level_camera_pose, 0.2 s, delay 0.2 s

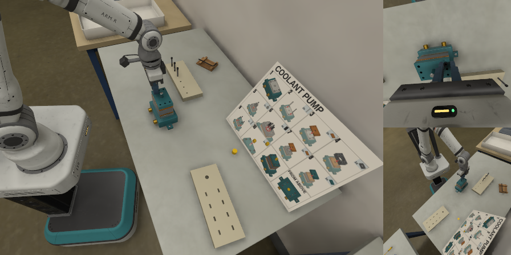R -112 568 563, 0 100 2, -36 -2 93, 16. Base. Camera 693, 5 83 56, 100 -5 0
R472642391500600502464498593016 B500500500

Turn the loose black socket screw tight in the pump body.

R470642387500600502464498593013
